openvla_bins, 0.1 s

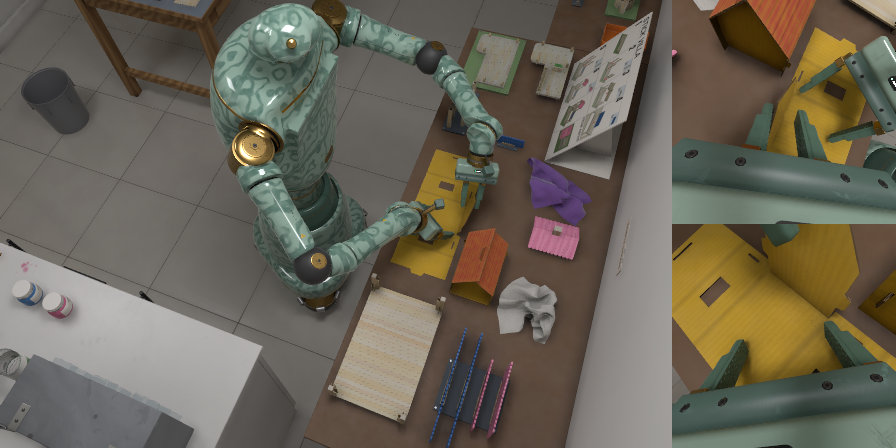R 301 -6 1678, 62 3 79, 53 72 -44, 95. L 378 -59 1614, -7 88 47, -98 -14 11, 28. Base. Camera 1510, -9 -47 -88

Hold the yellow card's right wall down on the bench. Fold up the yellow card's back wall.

128 128 128 128 128 128 220 126 127 127 132 138 135 47 128 128 128
